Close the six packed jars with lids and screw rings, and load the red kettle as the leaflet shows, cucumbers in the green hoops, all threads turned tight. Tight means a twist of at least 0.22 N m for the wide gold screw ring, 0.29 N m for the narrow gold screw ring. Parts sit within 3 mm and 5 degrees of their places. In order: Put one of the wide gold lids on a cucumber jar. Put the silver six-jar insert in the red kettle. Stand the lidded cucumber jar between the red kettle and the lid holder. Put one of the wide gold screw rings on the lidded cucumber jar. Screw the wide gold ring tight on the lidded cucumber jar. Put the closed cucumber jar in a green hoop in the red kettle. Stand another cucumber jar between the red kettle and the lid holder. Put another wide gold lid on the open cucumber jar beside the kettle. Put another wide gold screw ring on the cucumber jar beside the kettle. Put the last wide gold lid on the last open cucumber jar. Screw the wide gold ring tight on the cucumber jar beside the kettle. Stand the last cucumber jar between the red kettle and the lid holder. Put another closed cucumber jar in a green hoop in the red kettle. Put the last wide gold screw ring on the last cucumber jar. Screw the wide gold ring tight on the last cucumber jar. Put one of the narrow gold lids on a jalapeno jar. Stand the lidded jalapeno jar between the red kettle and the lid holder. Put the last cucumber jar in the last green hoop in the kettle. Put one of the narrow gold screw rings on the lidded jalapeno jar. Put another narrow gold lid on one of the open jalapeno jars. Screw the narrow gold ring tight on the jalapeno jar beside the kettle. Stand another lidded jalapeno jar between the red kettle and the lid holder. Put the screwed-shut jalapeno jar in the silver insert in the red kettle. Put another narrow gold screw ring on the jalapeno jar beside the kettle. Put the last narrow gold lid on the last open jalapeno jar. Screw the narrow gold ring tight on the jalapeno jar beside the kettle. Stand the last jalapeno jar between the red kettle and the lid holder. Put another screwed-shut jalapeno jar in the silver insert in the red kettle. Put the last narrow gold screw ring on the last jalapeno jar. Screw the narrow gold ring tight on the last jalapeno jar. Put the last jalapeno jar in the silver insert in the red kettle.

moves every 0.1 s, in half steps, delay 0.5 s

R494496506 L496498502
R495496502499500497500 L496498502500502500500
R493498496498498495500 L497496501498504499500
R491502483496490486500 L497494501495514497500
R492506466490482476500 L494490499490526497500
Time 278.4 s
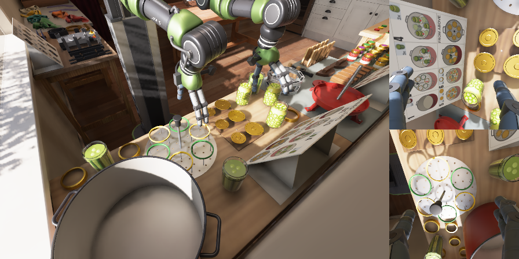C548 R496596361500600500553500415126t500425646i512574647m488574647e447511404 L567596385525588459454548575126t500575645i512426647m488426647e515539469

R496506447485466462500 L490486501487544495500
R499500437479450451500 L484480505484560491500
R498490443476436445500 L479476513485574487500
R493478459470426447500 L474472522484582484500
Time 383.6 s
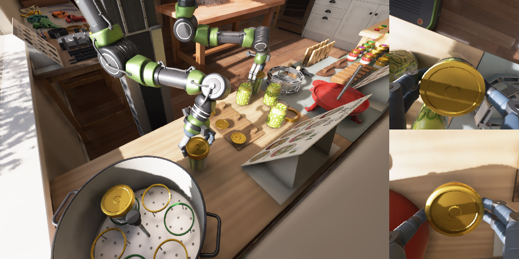C548 R501630346500600500582500557084t500449645i512550646m488550646e437569393 L585635473500600500564500577076t500546645i512453647m488453646e489571473

R497498500498382499500t500498501m500502500 L476398468500514500500
R497498500498380499500 L469410458499520502500
R497500500498378499500 L463422446499524502500
R497500500498378499500 L454436434499530502500
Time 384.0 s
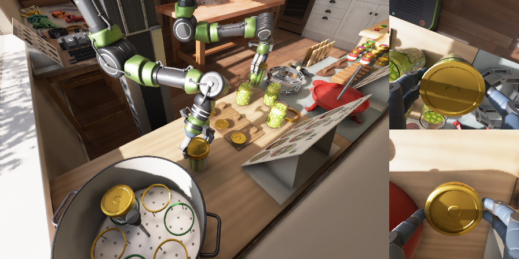C548 R501630346500600501569499573091t500445645i512553646m488553646e435569394 L585620472500600501565500576076t500546645i512453647m488453646e488571474

R497500500500380497500 L446448424500536500500
R498498499498390496500 L439462414500544500500
R498496499499406494500 L433474405498550499500
R498498499498438496500 L427488393497556500500
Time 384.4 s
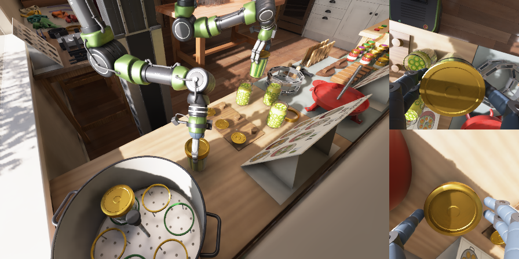C548 R501630346499600501505499600097t500442645i512556646m488556646e425571398 L581604467500600500572500570076t500546645i512453647m488453646e488571474

L421496384497562500500
L415506375499570502500
L412510370499574502500
L414516374499570502500
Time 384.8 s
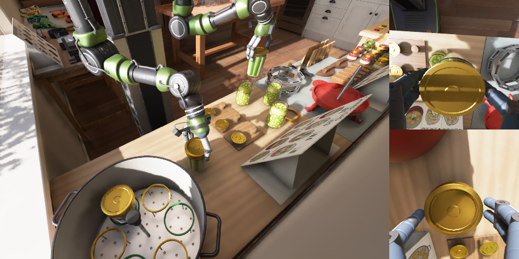C548 R501630346499600500439499580096t500442646i512556646m488556646e416572402 L572596453500600501586499552076t500546645i512453647m488453646e485571478

L419520383497564500500
L427532396496554502500
L435546409498546503500
L448564428499534502500
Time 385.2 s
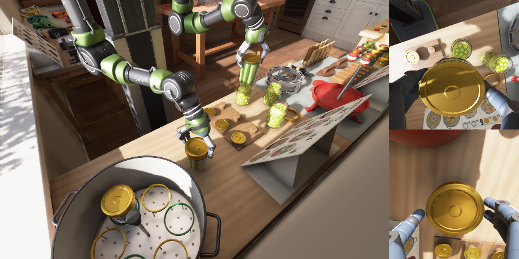C548 R501630346500600499425501566096t500442646i512556646m488556646e414572403 L561595436501600501598499522076t500546645i512453647m488453646e484569487

L461576445499526502500
L476574468
L487560483497508500500
L494536495
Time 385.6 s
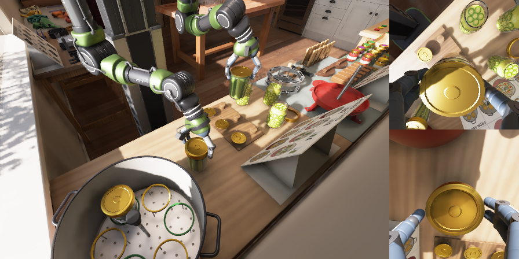C548 R501630346500600499425501566096t500442646i512556646m488556646e414572403 L546601413501600501598500480076t500546645i512453647m488453646e490570490

hold
hold
hold
hold
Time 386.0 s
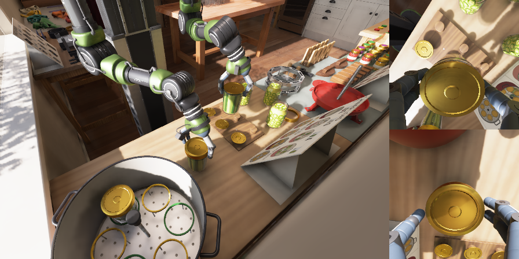C548 R501630346500600499425500566096t500442646i512556646m488556646e414572403 L540613404500600501594500466076t500546645i512453647m488453646e493570490

hold
hold
L499496502
hold
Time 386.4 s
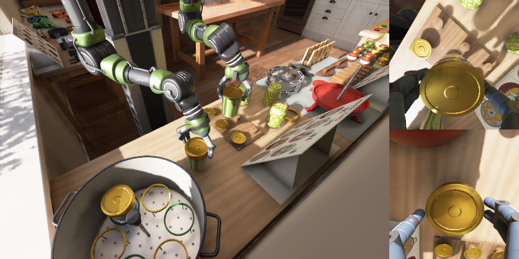C548 R501630346500600499425501566096t500442646i512556646m488556646e414572403 L539617404500600500594500465076t500546645i512453647m488453646e493570490

hold
R497498500t500508500i500491500m500491500
R497496500t500512500i500487500m500488500
R496496502502500501500t500512500i500488500m500488500
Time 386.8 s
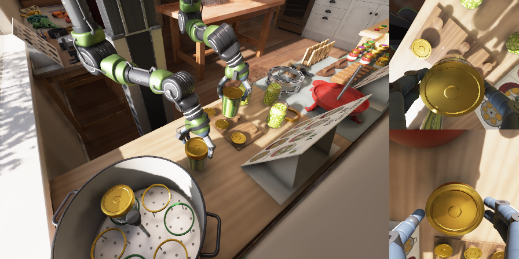C548 R501630346500600500425500566096t500442646i512556646m488556646e414572403 L539617404500600500594500465076t500546645i512453647m488453646e493570491

R499498502t500504500i500496500m500496500
R499502502500508500500t500517500i500487501m500487501
R496506502500520500500t500529497i500478499m500478499
R495510504500554500500t500532496i500474498m500475498
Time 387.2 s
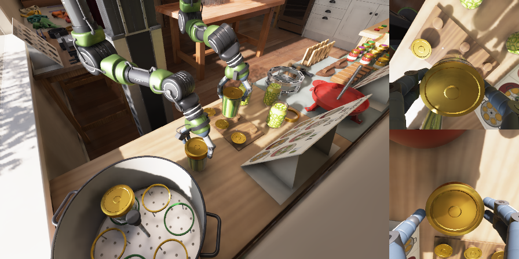C548 R501630346500600500425500566089t500446646i512553646m488552646e414572403 L539617404500600500594500465076t500546645i512453647m488453646e493570491

R493510503500588500500t500534494i500472497m500472497
R495510504500614500500t500533495i500472497
R495510504500626500500t500534495m500473498
R495510504500630500500i500473498m500474498
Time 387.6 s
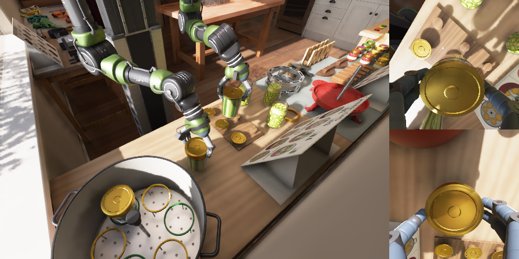C548 R501630346500600500427500568084t500449645i512551646m488550647e414572403 L539617404500600500594500465076t500546645i512453647m488453646e493570491

R495510504499632502500
R495510504500632503500
R495510504500628503500
R495506504500610503500
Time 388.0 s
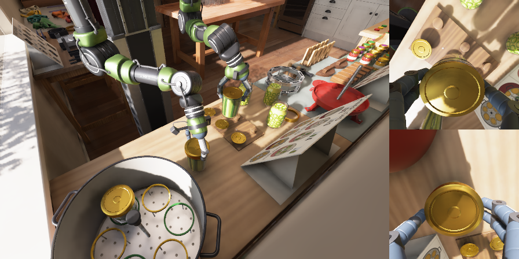C548 R501631346500600500460500592083t500449645i512550646m488549646e417572402 L539617404500600500594500465076t500546645i512453647m488453646e493570491

R496502502500588503500
R496500502502554501500
R496500502502528501500
hold
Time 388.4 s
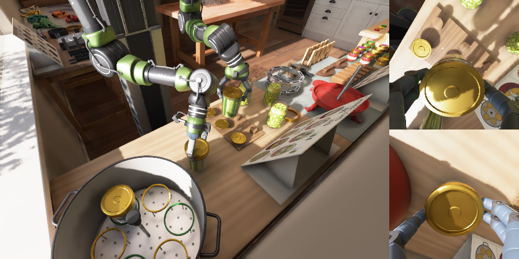C548 R501631346501600500545500589083t500449645i512550646m488549646e427571397 L539617404500600500594500465076t500546645i512453647m488453646e493570490

hold
hold
R498500503t500519499i500485500m500485500
R498498503500498500500t500502500i500498500m500499500
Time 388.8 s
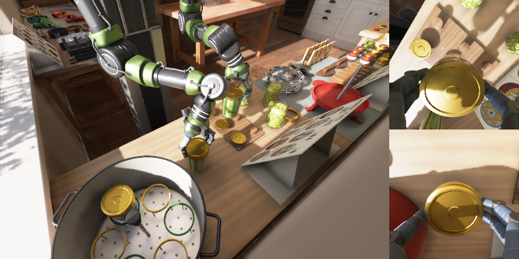C548 R500631346501600500581500559083t500449645i512550646m488549646e436569393 L539617404500600500594500465076t500546645i512453647m488453646e493570491

R498498503500490500500t500499500i500501500m500501500
R499498502500476500500t500498500i500502500m500502500
R499498502500444500500t500497500i500503500m500503500
R497498500500410500500t500494500i500505500m500505500
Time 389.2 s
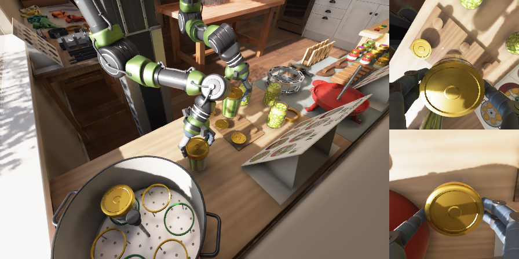C548 R500631346500600500582500557083t500449645i512550646m488549646e436569393 L539617404500600500594500465076t500546645i512453647m488453646e493570491

R497498500500388500500m500505500
R498498499498380499500t500498500i500502500m500503500
R497498500498378499500t500500501
R497498500498378499500
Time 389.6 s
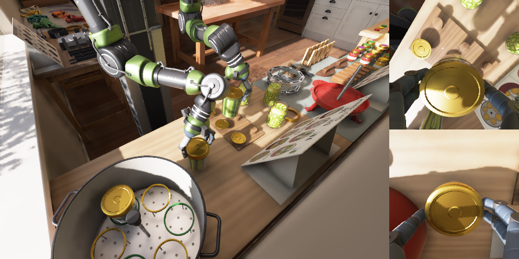C548 R500631346500600500579500561088t500447645i512552646m488552646e436569393 L539617404500600500594500465076t500546645i512453647m488453646e493570491

R499498502498378499500
R500498500500380497500t500501500
R500498500498390496500
R501496498498406496500
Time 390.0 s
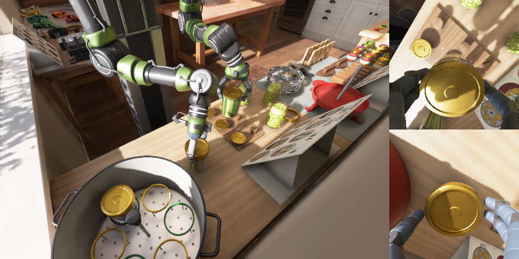C548 R501631346499600501523499597097t500442645i512556646m488556647e427571397 L539617404500600500594500465076t500546645i512453647m488453646e493570491

R498498499498440496500
R500496500500470497500
hold
hold
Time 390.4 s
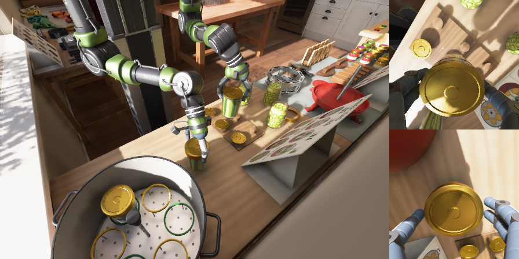C548 R501631346498600501452498588096t500443646i512556646m488556647e417572401 L539617404500600500594500465076t500546645i512453647m488453646e493570491

R497500500
Rt500504500i500495500m500496500
Rt500512500i500487500m500488500
Rt500512500i500487500m500488500
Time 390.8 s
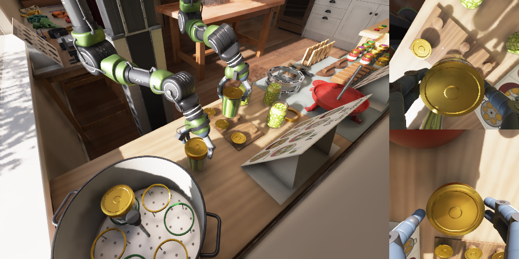C548 R501631346500600500425500566096t500443645i512556646m488556647e414572403 L539617404500600500594500465076t500546645i512453647m488453646e493570491

Rt500502500i500498500m500498500
Rt500513500i500490501m500490501
Rt500525498i500480500m500481500
Rt500532496i500474499m500475499
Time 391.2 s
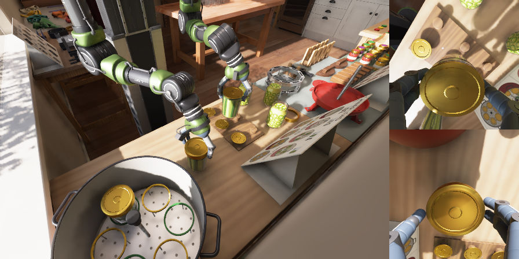C548 R501631346500600500425500566092t500445645i512554646m488554646e414572403 L539617404500600500594500465076t500546645i512453647m488453646e493570491

Rt500530496m500475499
Rt500533494i500471497m500471497
R496506502500508500500
R495512504500520500500
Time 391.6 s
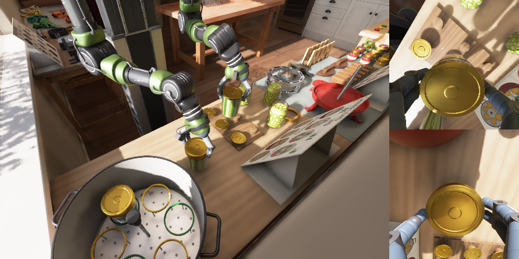C548 R501631346500600500425500566085t500450645i512552646m488552647e414572403 L539617404500600500594500465076t500546645i512453647m488453646e493570491

R492518504500552500500
R491522506500586500500
R491522506500614500500
R492522504499628502500
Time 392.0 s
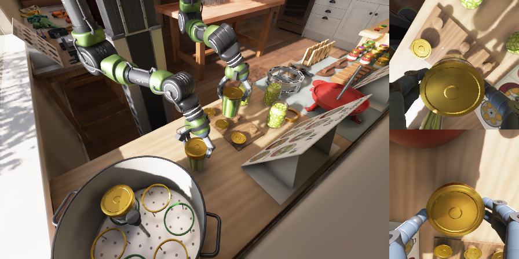C548 R501631346500600500425500566083t500451645i512551646m488552646e414572403 L539617404500600500594500465076t500546645i512453647m488453646e493570491

R493522503499636502500
R493522503499638502500
R493520503500628503500
R493520503500612503500
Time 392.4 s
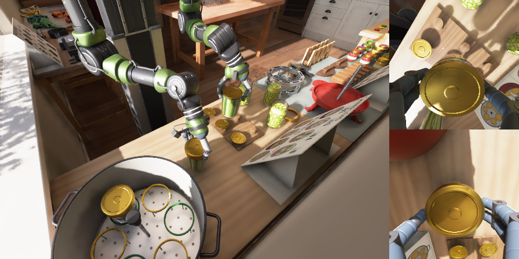C548 R500631346500600501451500587083t500450644i512550646m488550646e415572402 L539617404500600500594500465076t500546645i512453647m488453646e493570490

R493520503500590503500
R492520504500572503500
R492518504500554503500
R492518501500542503500
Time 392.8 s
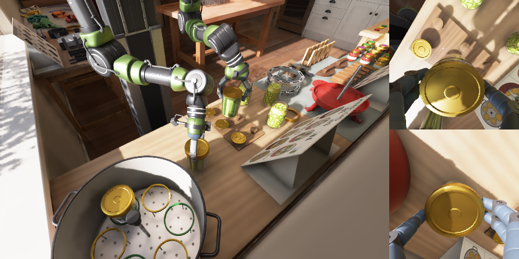C548 R500632346501600500518500598083t500449644i512549646m488550646e424571398 L539617404500600500594500465076t500546645i512453647m488453646e493570490

R492518501502528504500
hold
hold
hold
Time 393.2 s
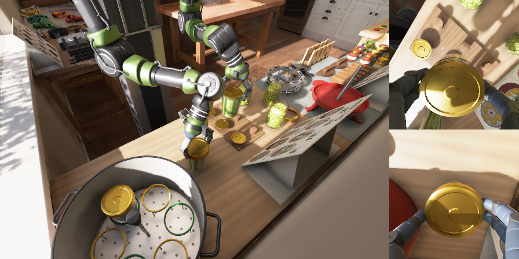C548 R500632346501600499572500569083t500450644i512550646m488550646e433570394 L539617404500600500594500465076t500546645i512453647m488453646e493570490

R493502503500504500500
R493482503500500500500
R493456503500484500500
R496426502499464502500 L496494499
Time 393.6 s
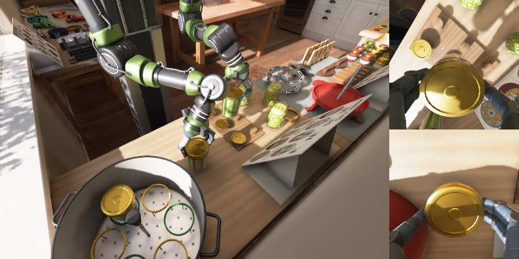C548 R500632346500600500581500558083t500450644i512550646m488550646e436569393 L539617404500600500594500465076t500546645i512453647m488453646e493570490

R497388500500446500500 L487494491500506500500
R495360496500436500500 L474496474500512500500
R493344483500438500500 L460498446500520500500
R489344467499446502500 L445500419500528500500
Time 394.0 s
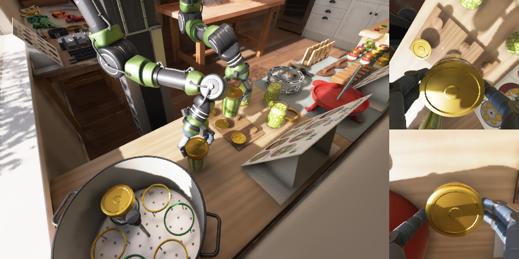C548 R500631347501600500582499558083t500450644i512550646m488550646e436569393 L539617404500600500594500465076t500546645i512453647m488453646e493570490

R486354448499458502500 L430502392500534500500
R482366433500466500500 L418504374499538502500
R478378415500478500500 L410506366499536502500
R473390401 L408504364497534500500
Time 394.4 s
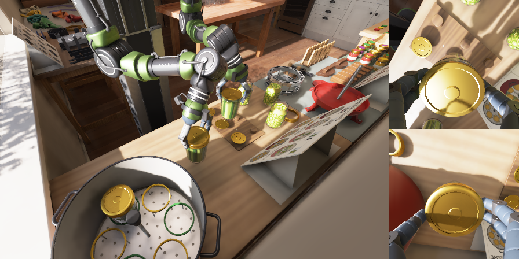C548 R499612346500600501559499581083t500450644i512550646m488551646e432570395 L537618401500600500592500461076t500546645i512453647m488453646e494570490

R469406386497500500500 L409504370497530500500
R466422377498508499500 L414504376499528502500
R464444373498514499500 L425510392499522502500
R466466377500516500500 L438518408499516502500
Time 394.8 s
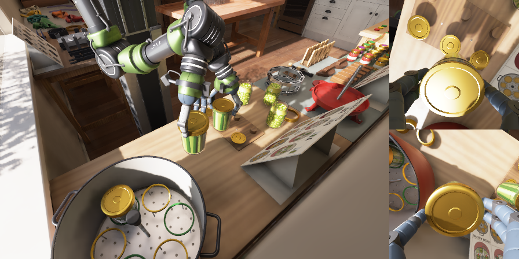C548 R497588337500600501536499593083t500450644i512550646m488551646e435569392 L526619382500600501582500443076t500546645i512453647m488453646e499572479

R470500387499504502500 L452532430497512500500
R476530404497492500500 L463544446497510500500
R481564427497480500500 L476552468
R485590449498474499500 L487550483
